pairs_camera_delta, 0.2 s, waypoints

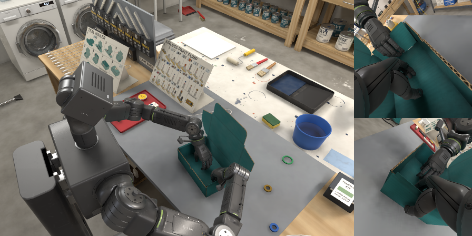R 181 295 1218, 4 76 65, -46 -56 68, 33, tips 13 19 104, 18 63 105, 3 65 105, -10 63 102, -23 62 92. L 110 221 1317, -6 66 75, -56 -64 52, 37, tips 13 -15 104, 18 -64 106, 3 -64 105, -10 -64 102, -23 -66 92. Base. Camera 1089, 0 -72 -69

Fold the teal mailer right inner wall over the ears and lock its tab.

R: position x=+4 y=+5 z=+0 rotation rx=-0.5 ry=+0.0 rz=+0.1 grip=-17 thumb thumb_x=+0 thumb_y=+3 thumb_z=+0 index index_x=-1 index_y=-5 index_z=+0 middle middle_x=+0 middle_y=-2 middle_z=+0 ring ring_x=+0 ring_y=-1 ring_z=+0 little little_x=+0 little_y=-2 little_z=+0 | L: position x=-1 y=+9 z=+12 rotation rx=+1.6 ry=-0.7 rz=+0.7 grip=+7 thumb thumb_x=+0 thumb_y=+0 thumb_z=+0 index index_x=+0 index_y=-15 index_z=+0 middle middle_x=+0 middle_y=+0 middle_z=+1 ring ring_x=+0 ring_y=+1 ring_z=+0 little little_x=+0 little_y=+1 little_z=+0 | base forward=+0 left=+0 turn_left=+0.0
